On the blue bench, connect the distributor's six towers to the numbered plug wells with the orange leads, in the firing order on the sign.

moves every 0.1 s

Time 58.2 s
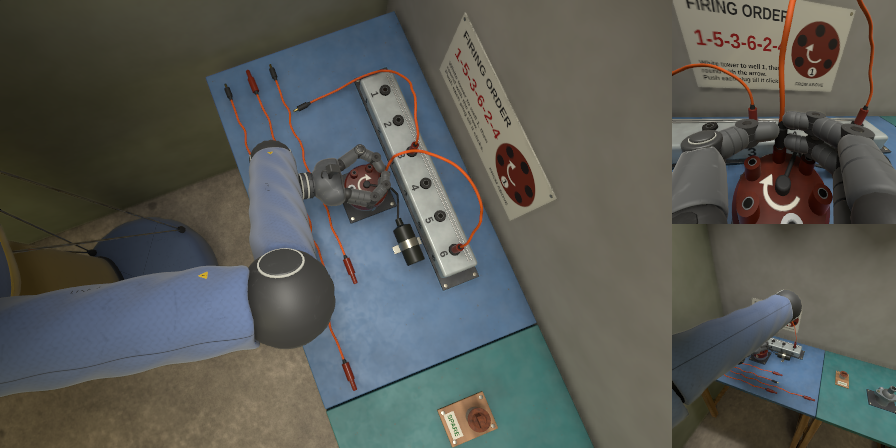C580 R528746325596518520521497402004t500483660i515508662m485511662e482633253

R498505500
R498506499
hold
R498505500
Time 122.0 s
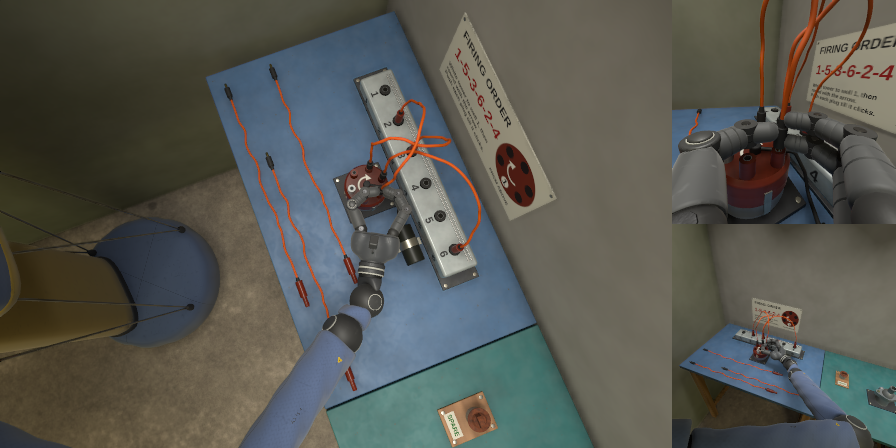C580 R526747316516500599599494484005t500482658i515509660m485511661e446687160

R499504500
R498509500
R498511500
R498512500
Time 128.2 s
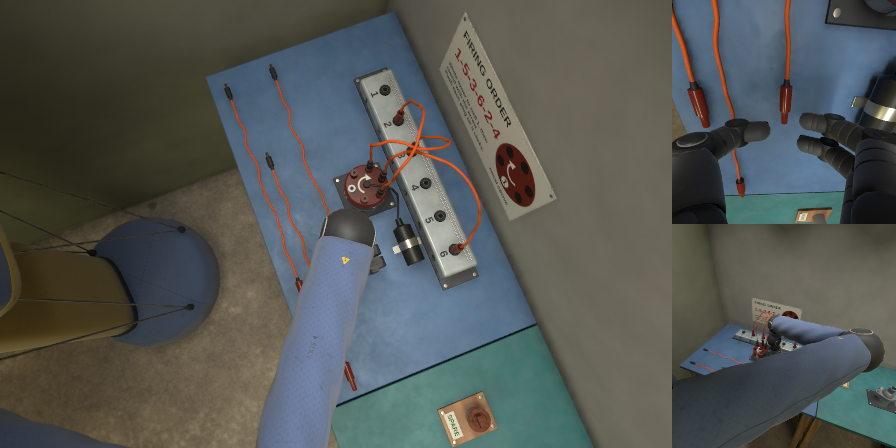C580 R508764268512599488593493536032t500472659i515527660m485527660e475635183

R496516514499500504500
R496519516499499505500
R496518515499499504500
R497515509
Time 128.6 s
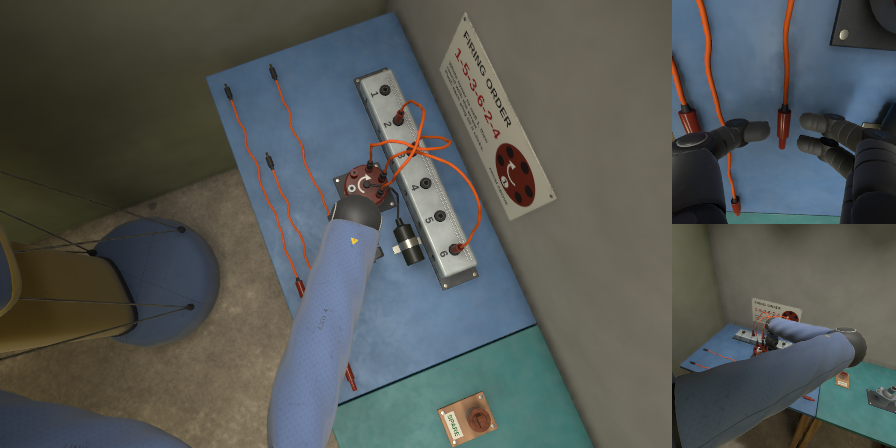C580 R507773275505599486593500537032t500472659i515527660m485527660e477640192

R498513502500500501500
R498510498
R499507499
R499505500
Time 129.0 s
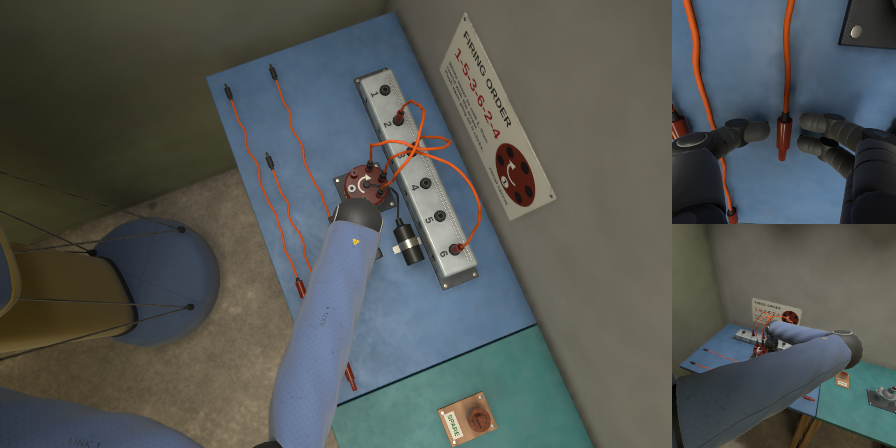C580 R507777275505599487593501537032t500472659i515527660m485527660e477644194

R499503500
R498501500
R498500500e500499500
Ri500500501
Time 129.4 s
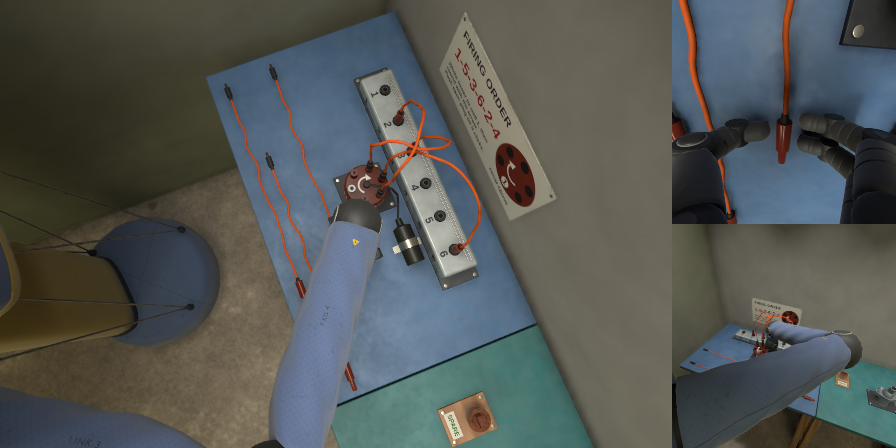C580 R507778275505599487593500537032t500472659i515527659m485527660e477644194

hold
Rt500504500i500497501m500496500
R499501500t500505500i500496501m500495500
R499503500i500496501
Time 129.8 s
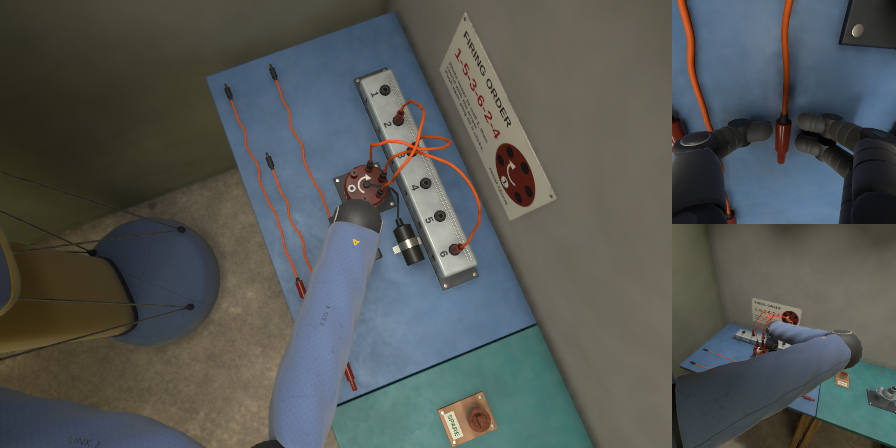C580 R507778275505599487593500537025t500476659i515524659m485523660e477644194

Rt500503500i500496501m500495500
R497502499t500502500i500496501m500495500
R497502499t500503500
Rt500503500i500497502m500495500
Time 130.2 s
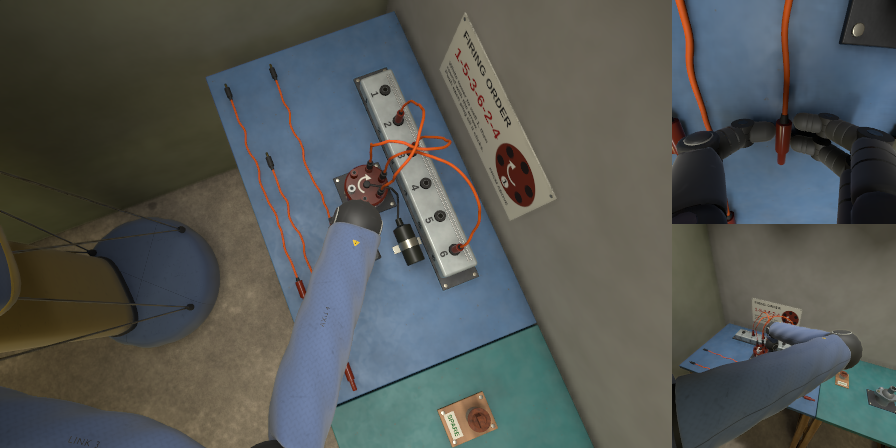C580 R507779275505599487593500537018t500479658i515520658m485519660e477644194

Rt500503500i500497502m500495500
Rt500498500i500497502m500501500
Ri500497502
Rt500507496i500497499m500493497
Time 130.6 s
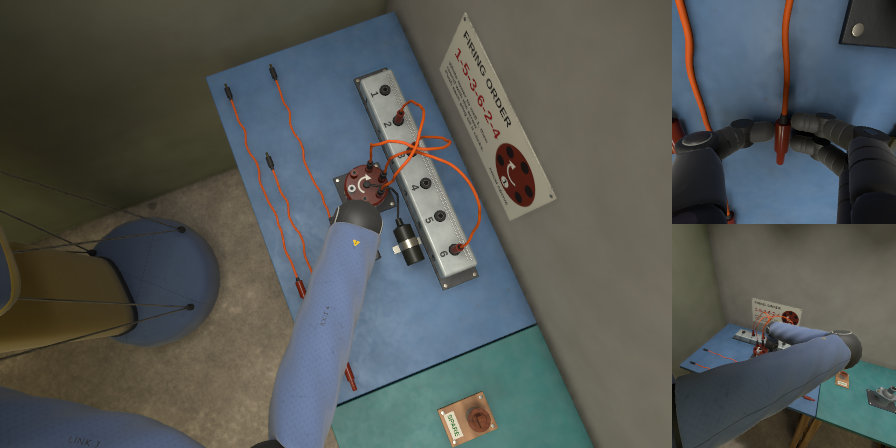C580 R507779275505599487593500537017t500478658i515517658m485518660e477644194

Rt500516492i500492497m500486494
Rt500521488i500487494m500482491
hold
Rt500519489i500485494m500483491
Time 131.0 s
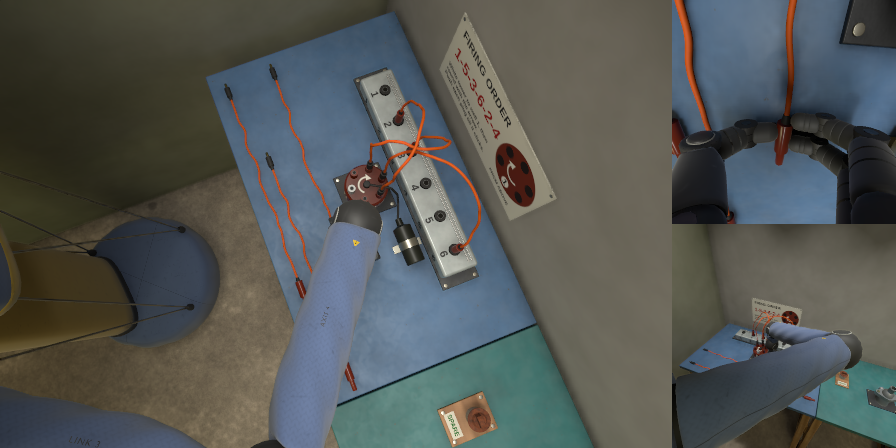C580 R507779275505599487593500537011t500483657i515517657m485516659e477644194

hold
Rm500482491
hold
R498500500
R498494500
R498487500
R499478501501501500500t500517489i500486493m500483491
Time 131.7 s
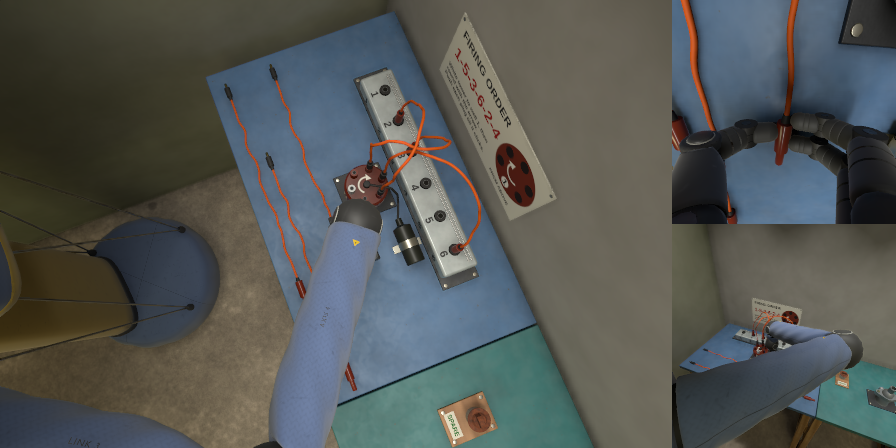C580 R507777274505599487593500537011t500482658i515517658m485515660e477643193

R501471501504503500500t500514492i500489495m500486493
R503464502509505500500t500513493i500490495m500487493e493485472
R504460503513507501500e489484463
R507457504515507502500t500514492i500489495m500486493
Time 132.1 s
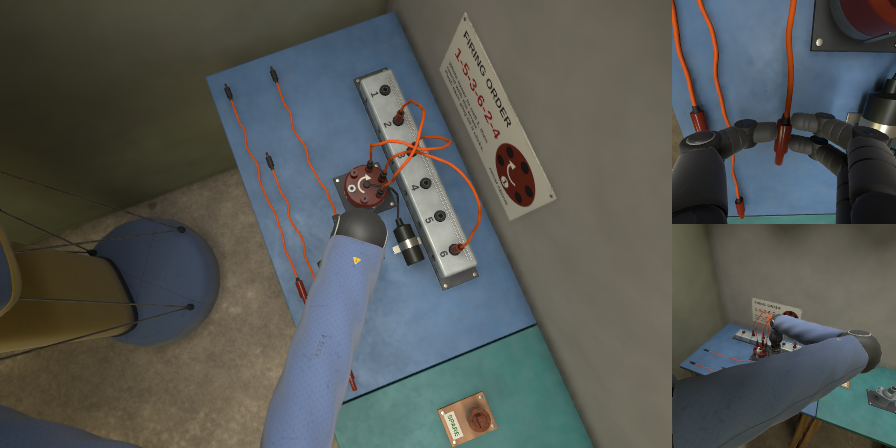C580 R508762276504600499595496530011t500482658i515517658m485515660e474636182

R510456506517506501500t500516491i500487494m500485492
R512456509518505501500t500518489i500486493m500483491
R515457511518504501500t500519488i500485492m500482490
R519460515518503501500e486493473
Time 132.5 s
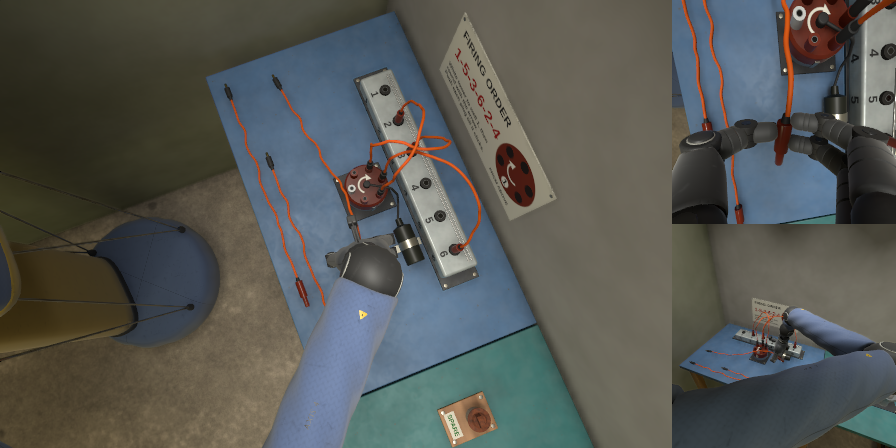C580 R514743280503597524597491521011t500482658i515516658m485515660e467633165

R523467518518503501500
R528477522518503500500
R530488523518503500500
R529497523519504501500
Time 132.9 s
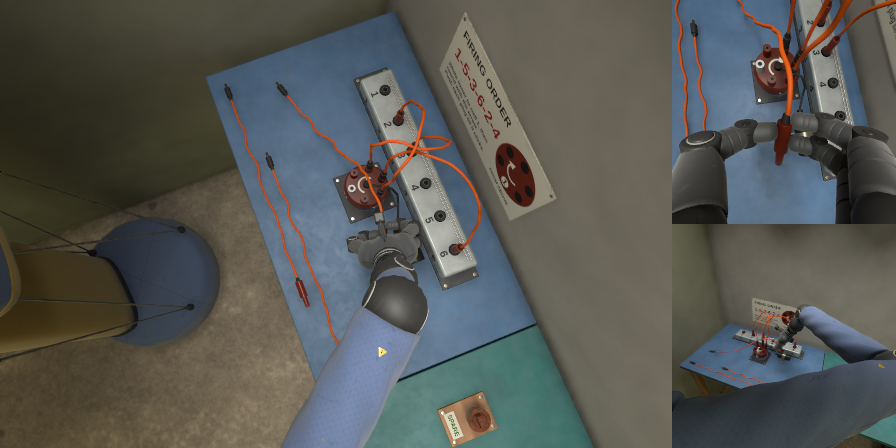C580 R526733289504588548598488514011t500482658i515516658m485515660e464634160

R528502522519505501500
R526503520518505500500e497519499
R524503520518506500500e497520500
R521504520518507500500e497524501
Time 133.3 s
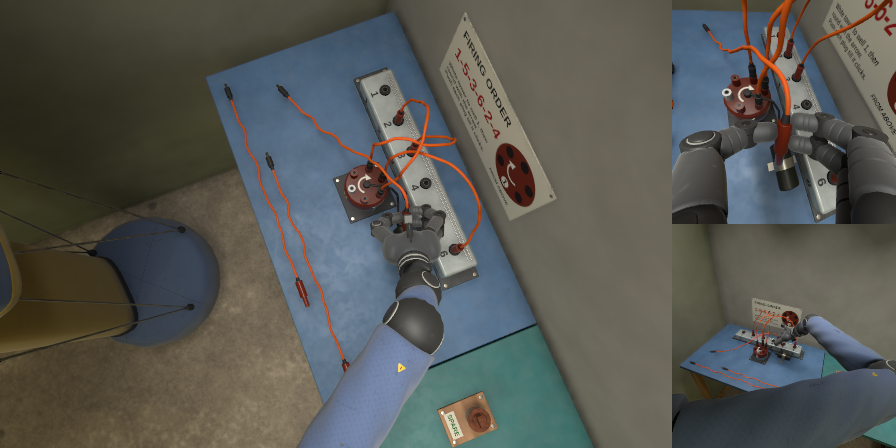C580 R539734299507572569599488503011t500482658i515516658m485515660e463641160

R518505520518507500500e496528502
R516506520517508499500e496529503
R514507520517509499500e495529503
R512506520517510500500e494533504
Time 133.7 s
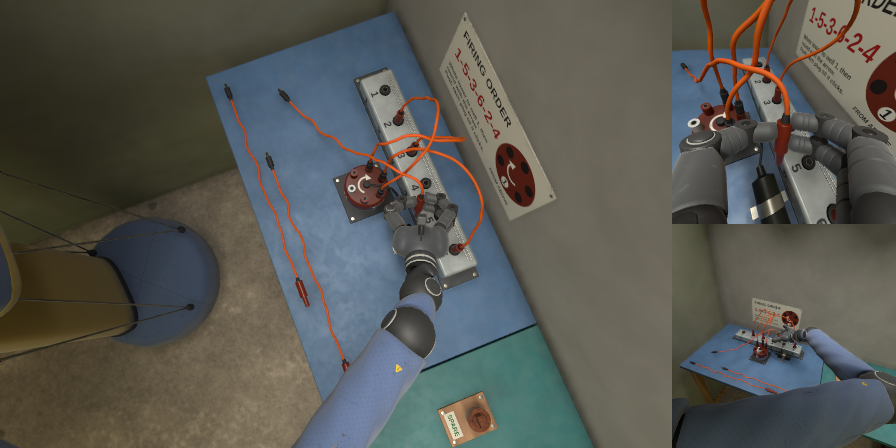C580 R547736308515554583599489490011t500482658i515516658m485515660e462652161

R510507519517510500500e493536506
R508508518516510499500e493537508
R507508517516511499500e493537510
R506509517516511499500
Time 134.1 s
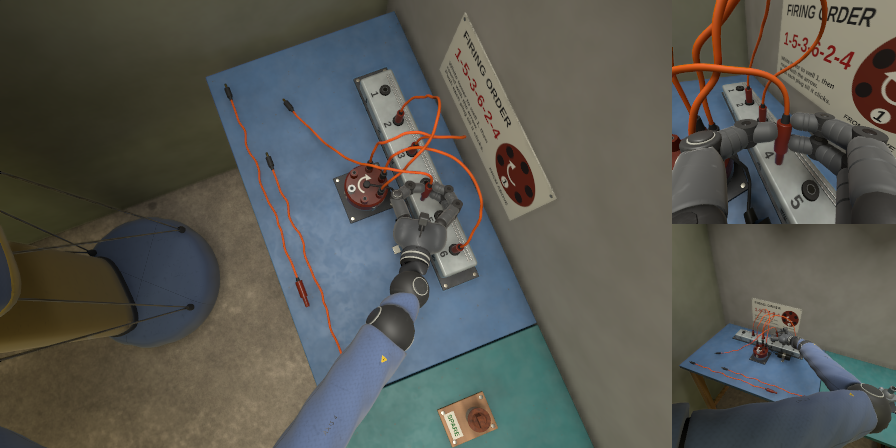C580 R552739316527533590596493474011t500482658i515516658m485515660e459665163

R505510517515511499500
R506512517513509499500
R505513518510507499500
R503512515505505500500
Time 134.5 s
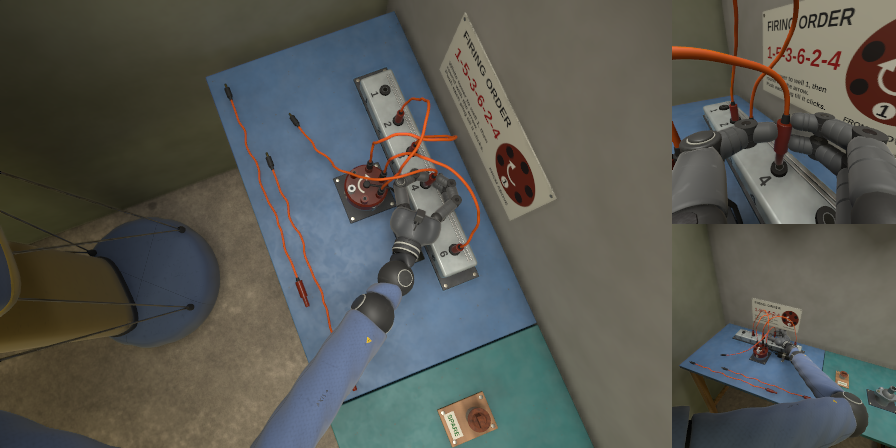C580 R555744324538516591592498461011t500482658i515516658m485515660e456680170

R502510510502502500500
R501504505
Rt500515491i500487493m500485491
R498498501500501500500t500512494i500490495m500487493
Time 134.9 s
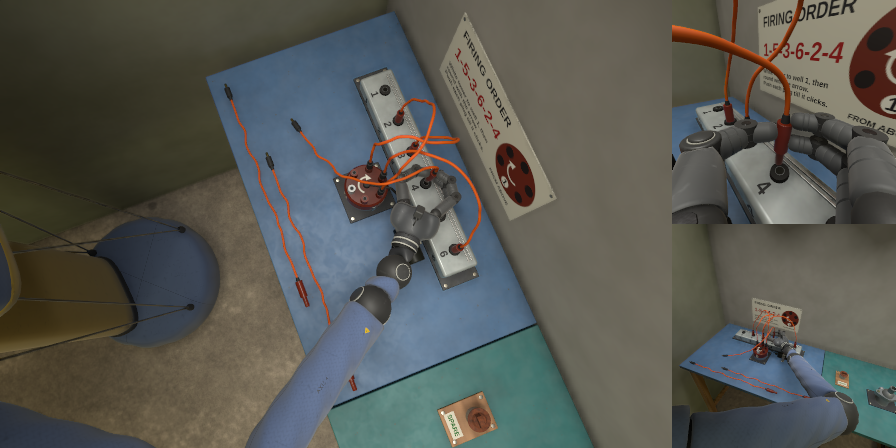C580 R557746326540514591592499460011t500482658i515516658m485515660e456683174

hold
R498499501
hold
hold
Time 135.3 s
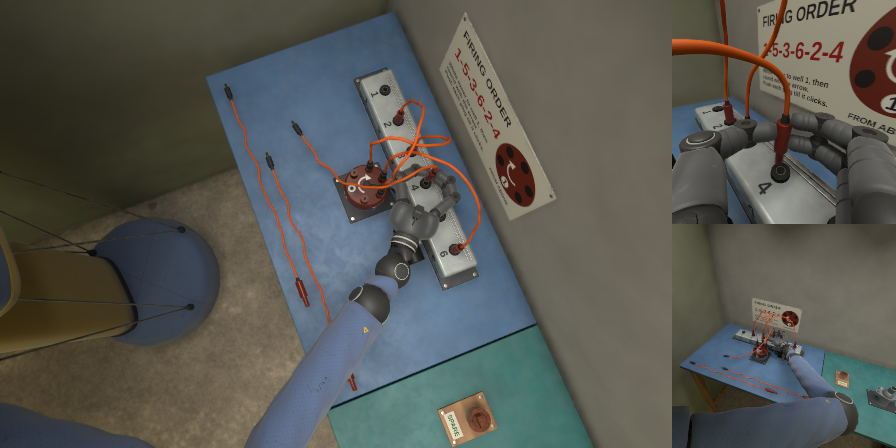C580 R556747326540514590591499459012t500482658i515516658m485515660e456684174

hold
hold
R498500499500500498500
R498502497500500496500
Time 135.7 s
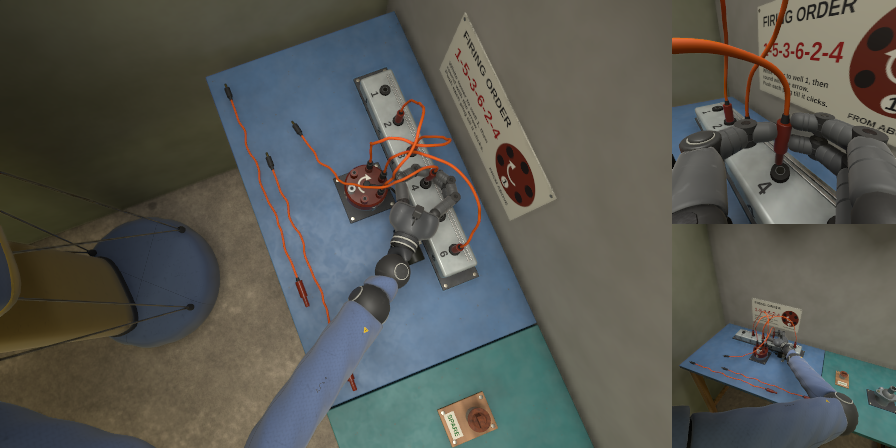C580 R556747326541514590591498459012t500482658i515516658m485515660e456684174

R497503497500500495500
R497503497500500496500
R498504499500500498500
R500503501
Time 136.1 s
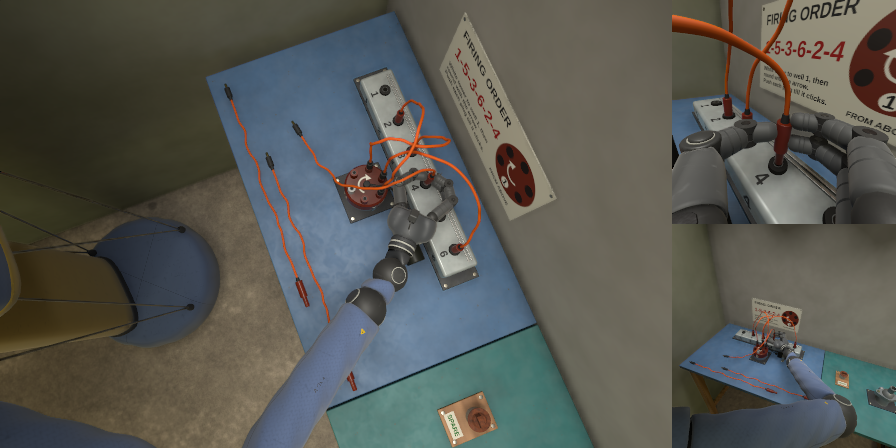C580 R556749325541512590591493459012t500482658i515516658m485515660e455686174

R500503503e503503508
R501504504
R500504503
R498505500
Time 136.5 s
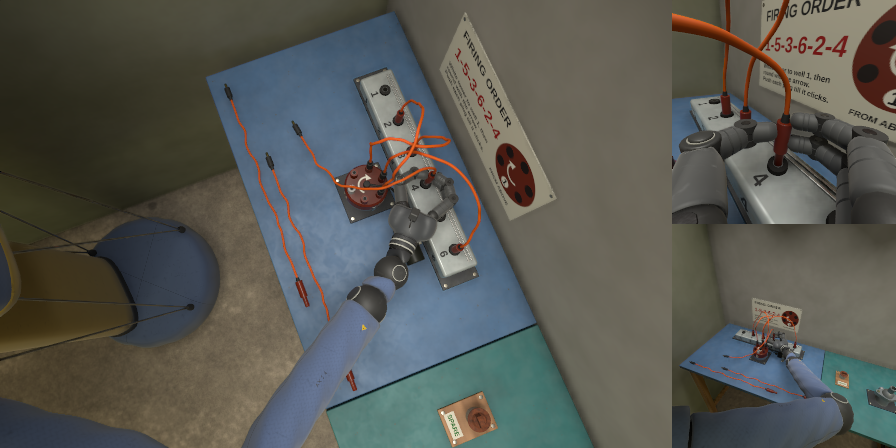C580 R557751326541512590591493459011t500482658i515516659m485515659e456687176

Rt500515491i500488493m500486492
Rt500513493i500489494m500488493
R499499500t500515491i500488493m500486492
Rt500517490i500486492m500484491
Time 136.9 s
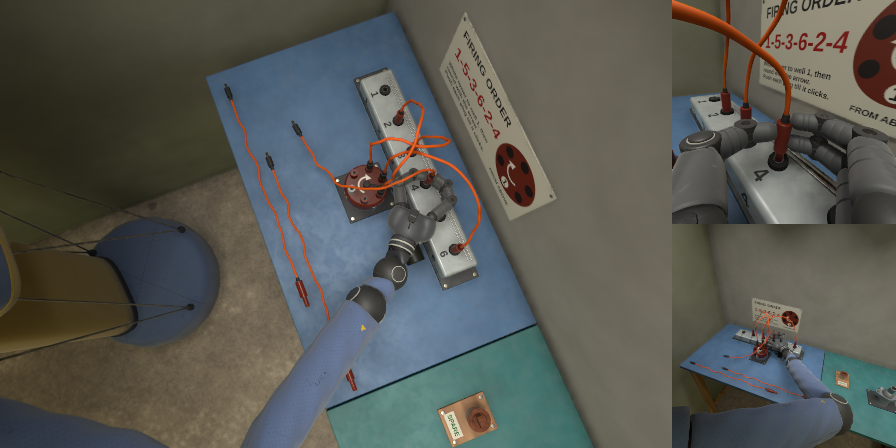C580 R556752326541512590591493459011t500482658i515516658m485515659e455687176

Rt500519488i500485491m500483490
R499503501
R498507501
R498509500
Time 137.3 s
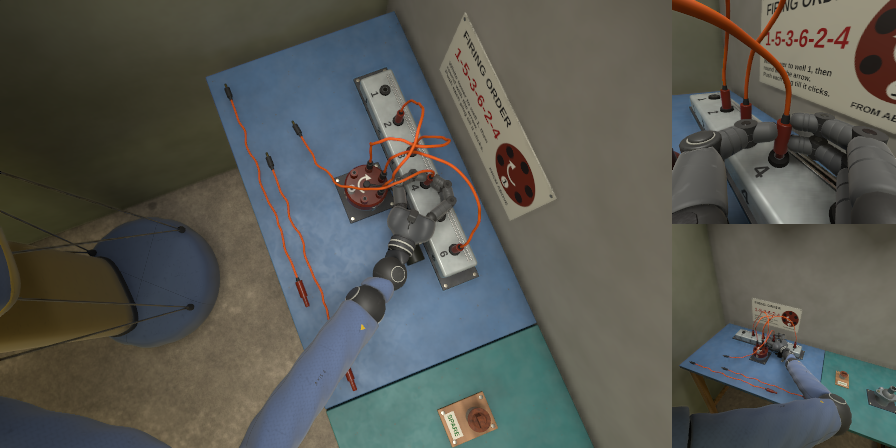C580 R556754326541512590591493459011t500482658i515516658m485515659e455688177

R498508500
R498510500
R498513500
R498516500500500500500t500519487i500486493m500483491
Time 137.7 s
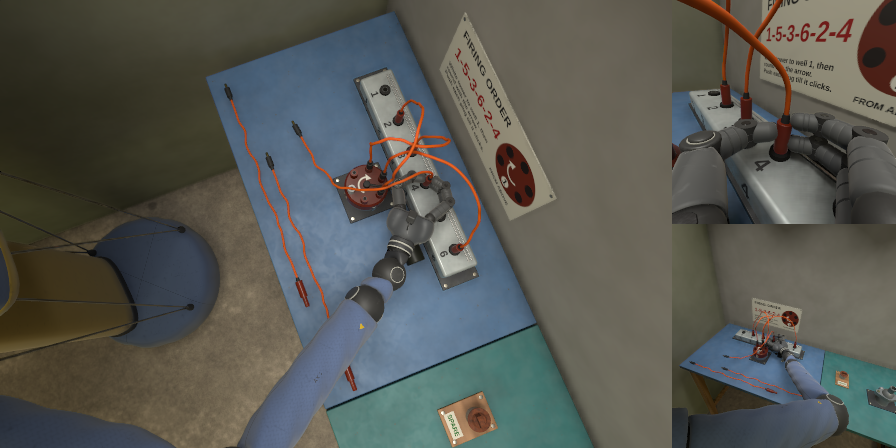C580 R556757326541511590591493459011t500482658i515516658m485515659e455690178

R498513500
R498512499
hold
R498507499
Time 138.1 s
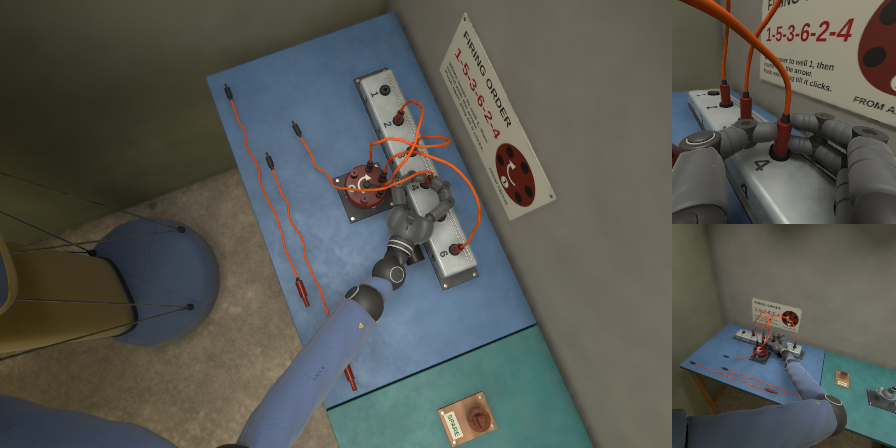C580 R556757326541511590591493459011t500482658i515516658m485515659e454691179

R498502499e501499500
hold
R498502500
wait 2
Rt500510494i500493497m500491496
Rt500500499i500499500m500499500
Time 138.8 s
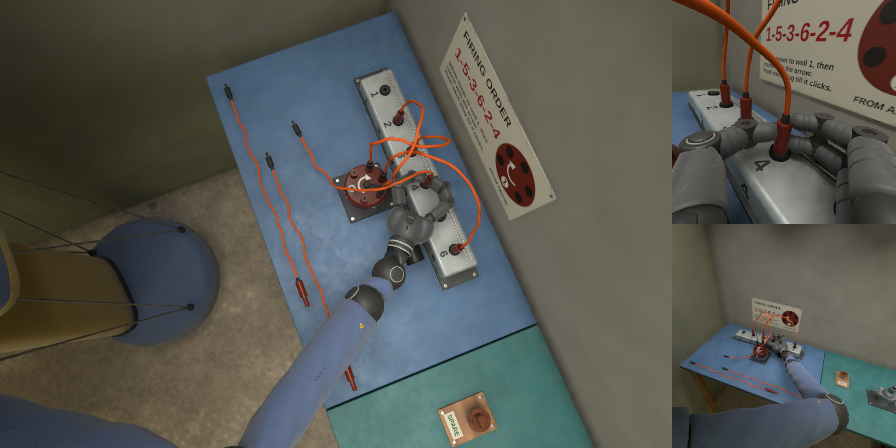C580 R556757326541511590591493459011t500482658i515516658m485515659e455690178

Rt500499500i500501500m500501500
Rt500498500i500503500m500503500
Rt500497500i500504500m500504500
Rt500494500i500507500m500508500
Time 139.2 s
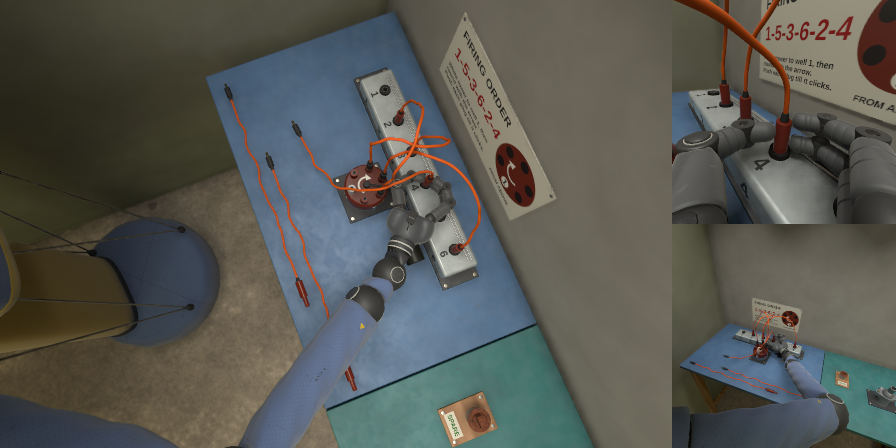C580 R557757326541512590591494459017t500479658i515519658m485518660e455690178

Rt500493500i500506501
Ri500503501
Rt500495501
Rt500495501i500500501
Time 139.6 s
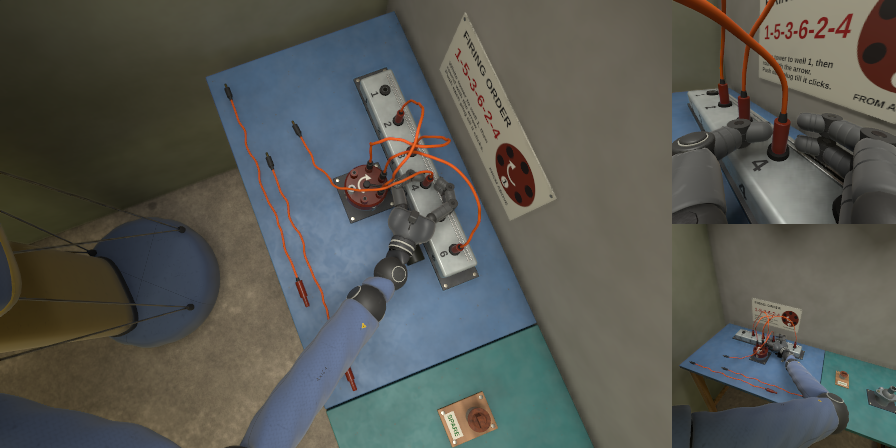C580 R557757326541512590591494459027t500474658i515524659m485524660e455689178

R494499496
R492497492
R488494485
R485491479
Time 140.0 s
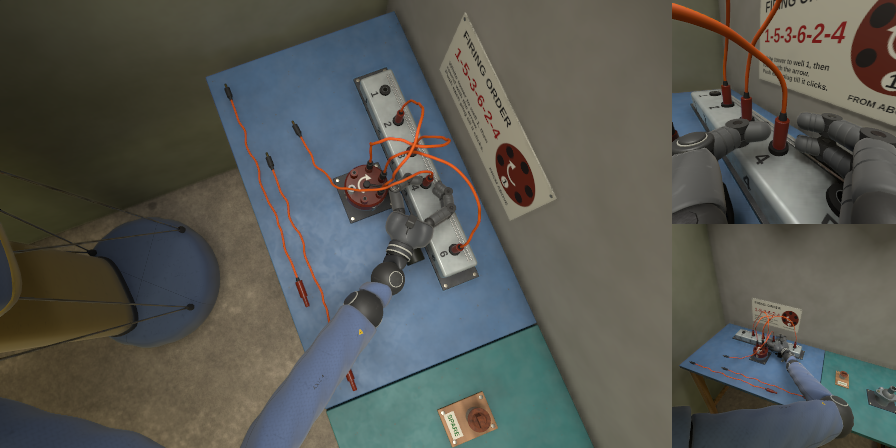C580 R554756321541512590591494459030t500472659i515524660m485524660e454688175

R485485476500499498500
R487476475500498497500t500502500
R489475476500495495500t500503500e497482478
R492478481501490492500e501484488
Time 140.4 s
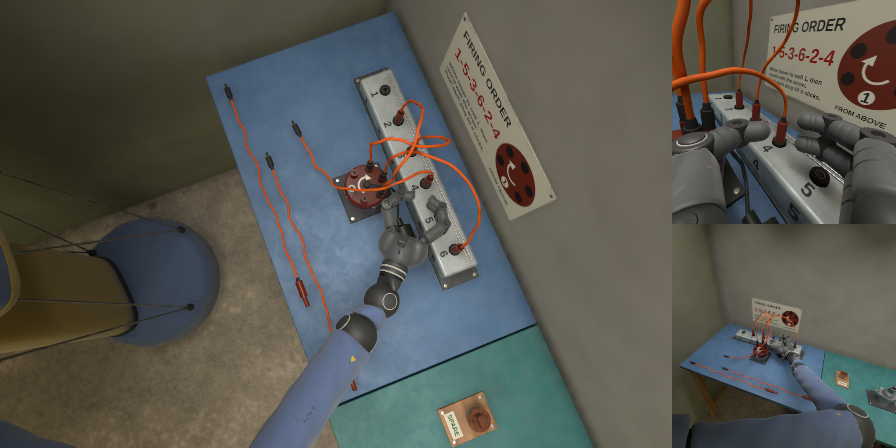C580 R549747311538510592592489463029t500473659i515524660m485524660e451681162

R493481486500486489500
R491482488500485487500
R489481488500485487500
R485484489500485488500
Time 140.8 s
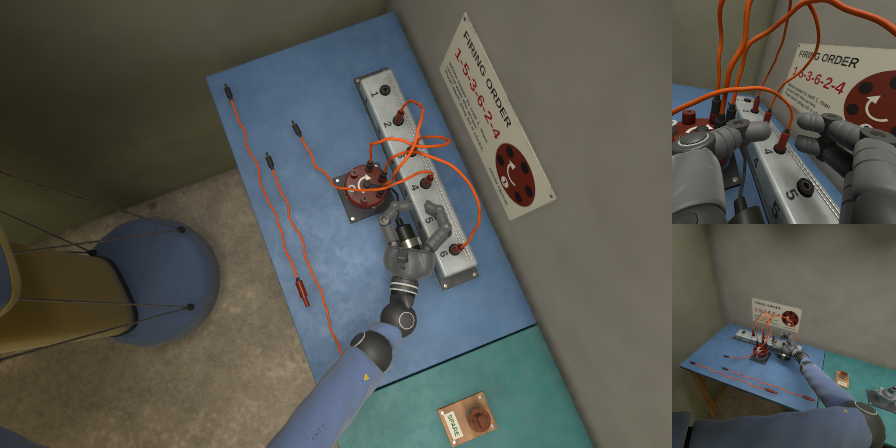C580 R545739305518505598594471484028t500474659i515524660m485524660e452675159

R482484492500486488500
R480486495500486488500
R479487496501485488500
R478489497501485488500
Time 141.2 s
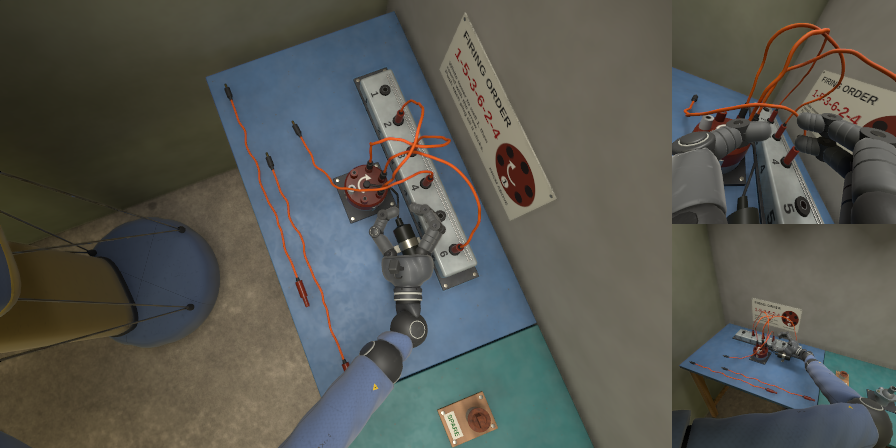C580 R536734302498503600589454503028t500474659i515524660m485524660e454670158

R477490498500485488500
R476491499500485489500
R475491500500485488500e512485510
R475492501500485488500e513483511
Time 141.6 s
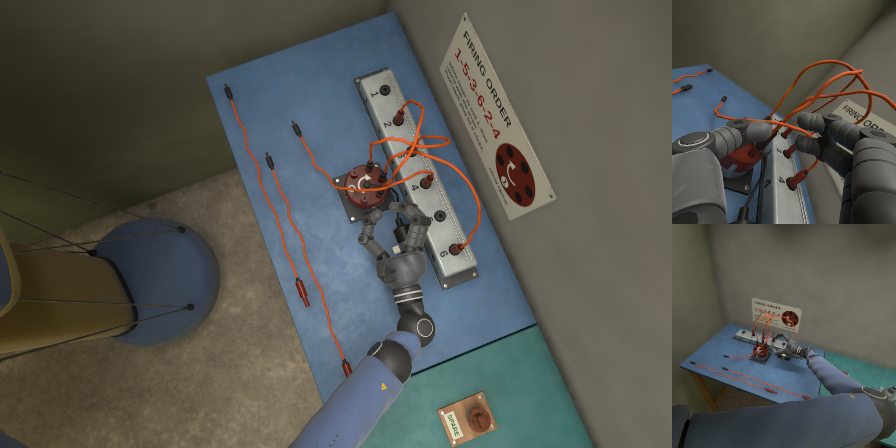C580 R525731301477505597577439521028t500474659i515524660m485524660e457663160

R475492502500485488500e513483512
R474492503500485488500e513482513
R474492504500485488500e514480515
R474493504500485488500e514478515
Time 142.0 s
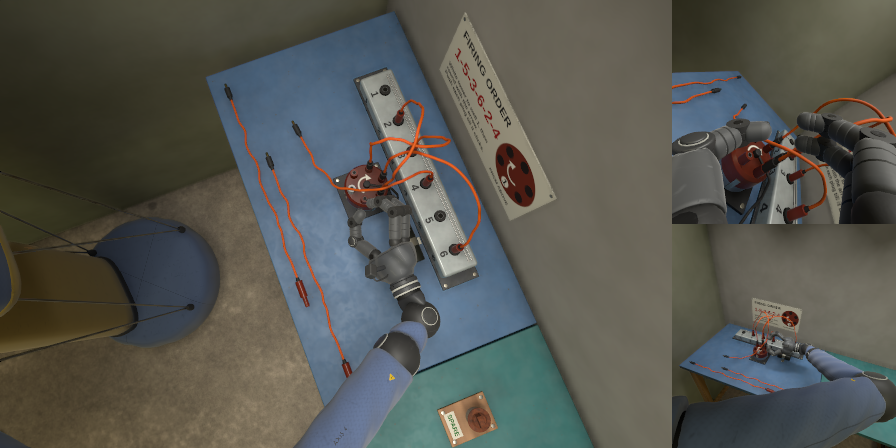C580 R514729302459510590558427535028t500474659i515524660m485524660e462654163

R473494506500485488500e516476519
R473493507500485488500
R474494509500485488500
R473494510500485488500
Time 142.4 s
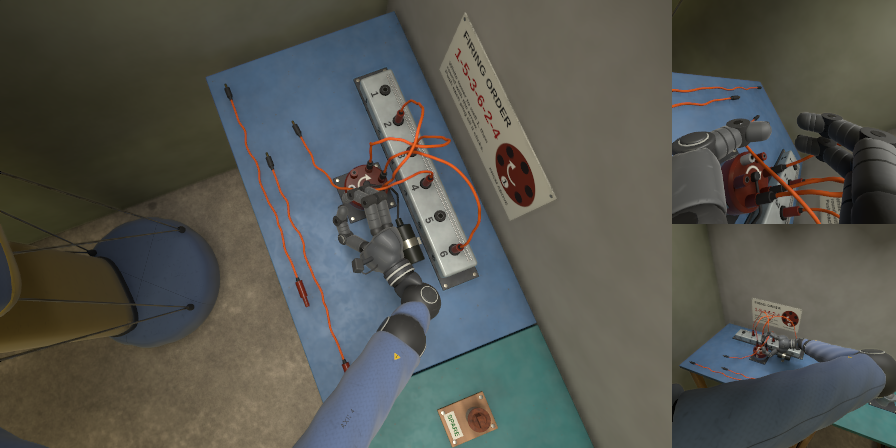C580 R502727305443518580536418544028t500474659i515524660m485524660e469641170

R473495511499485488500
R475495512499485488500
R475496515500485487500
R476497517500485487500
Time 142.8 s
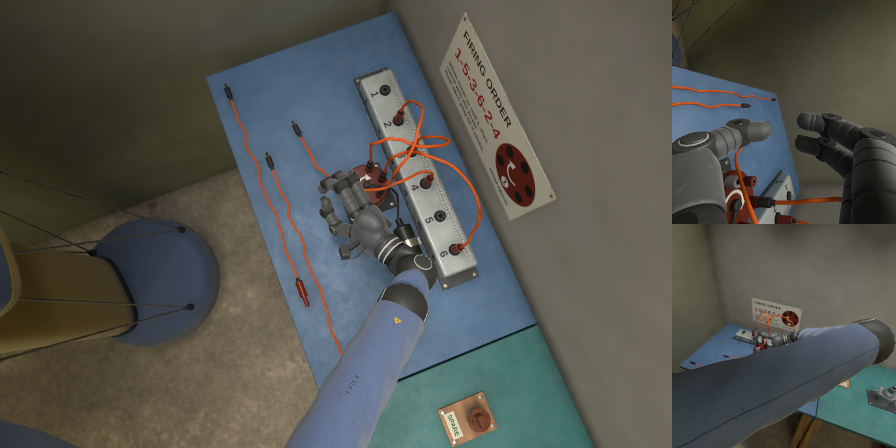C580 R491726310431530567510413549028t500474659i515524660m485524660e475626182

R477497519500485488500e513477537
R480498520499486488500e511482534
R482499521499486487500e510482538
R483500523500485487500e510481545
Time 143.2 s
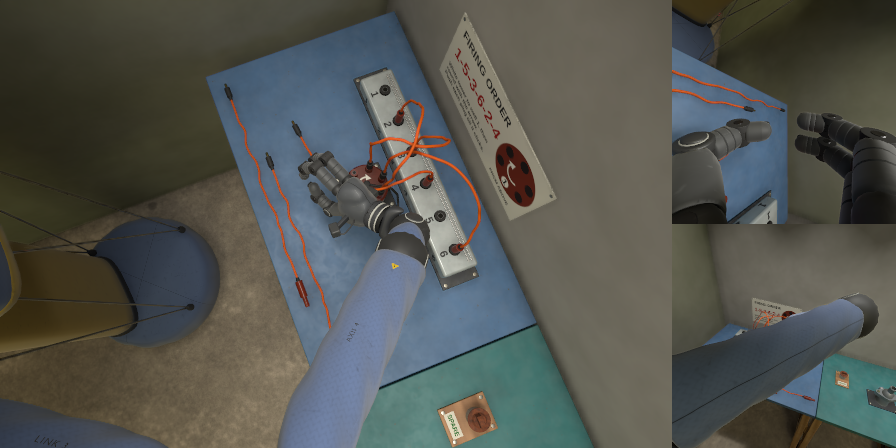C580 R483726318426543551483414548028t500474659i515524660m485524660e479616196

R485500525500485488500e510482547
R487502526499486488500e507484550
R489502526499486487500e505485550
R490503526500486487500e503489549
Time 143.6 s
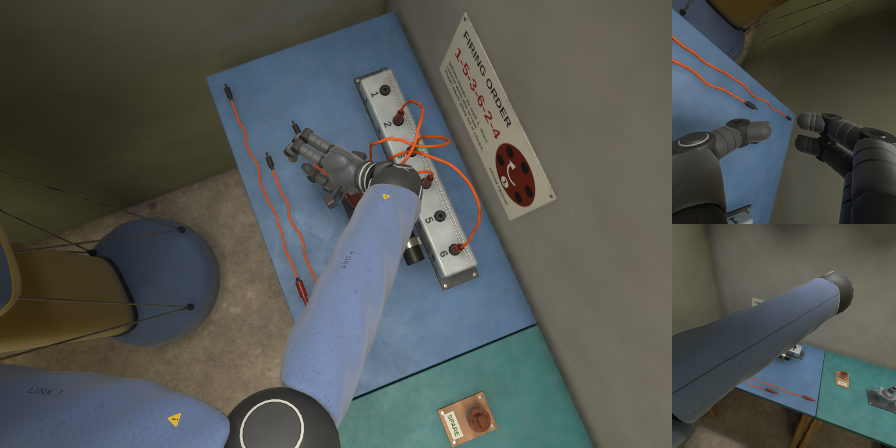C580 R478728329425557535458419541028t500474659i515524660m485524660e482609216

R492504526500486488500e503490549
R492505525499486488500e501493550
R493506525499486487500e499496549
R493507525500486488500e498498547
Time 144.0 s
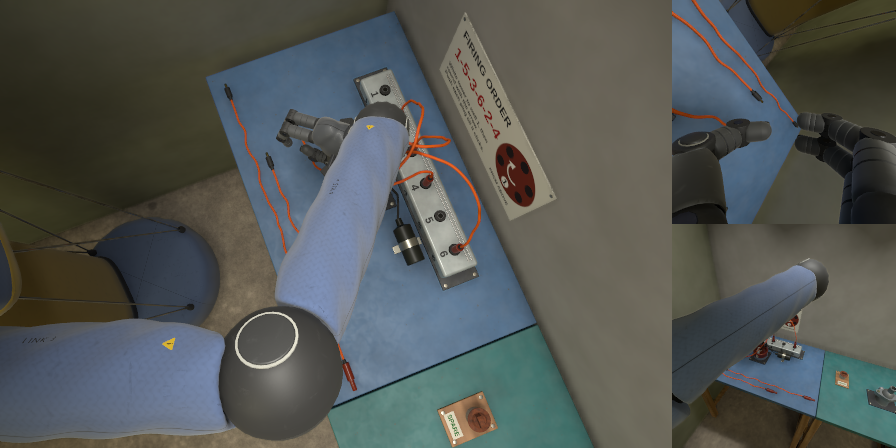C580 R476732340431570520437429530028t500474659i515524660m485524660e483605235

R494508525500486488500e497500546
R494509524500486487500e495503545
R493509523499486488500e495501543
R494510522499486488500e493501544
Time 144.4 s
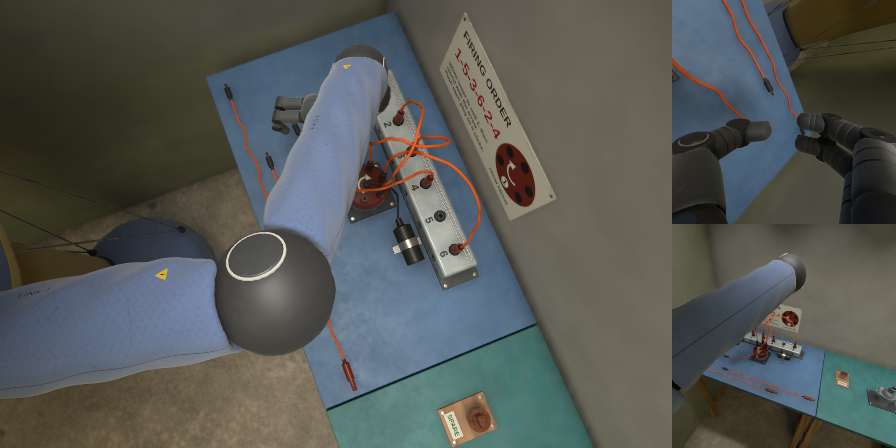C580 R474737349442581506420441514028t500474659i515524660m485524660e481605254

R494511521500486487500e491500542
R494512520500486487500e492504537
R494512519500486488500e491506537
R495514517499486488500e490504537
